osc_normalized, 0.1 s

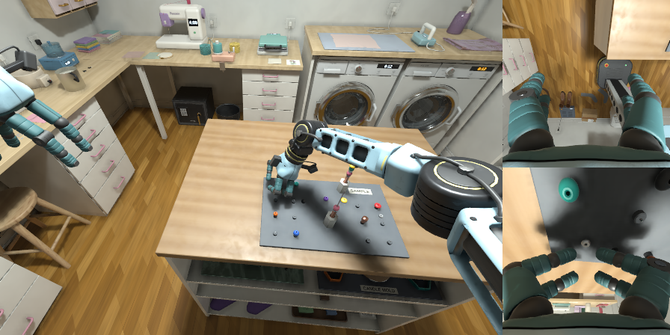R 575 -20 22, -7 37 -93, -99 -17 0, 21, tips 19 -19 109, 19 19 109, -19 19 109, -19 -19 109. L 375 381 323, 0 0 -100, 0 -100 0, 112, tips 19 66 131, 19 -66 131, -19 -66 131, -19 66 131. Base. Camera 134 9 563, 69 6 -72, 9 -100 0

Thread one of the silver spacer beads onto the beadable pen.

[0.001, 0.004, -0.015, 0.000, 0.000, 0.000, 0.62, 0.000, 0.000, 0.000, 0.000, 0.000, 0.000, 0.000, 0.000, 0.000, 0.000, 0.000, 0.000, 0.000, 0.000, 0.000, 0.000, 0.000, 0.000, -1.00, 0.000, 0.000, 0.000, 0.000, 0.000, 0.000, 0.000, 0.000, 0.000, 0.000, 0.000, 0.000, 0.000, 0.000, 0.000]
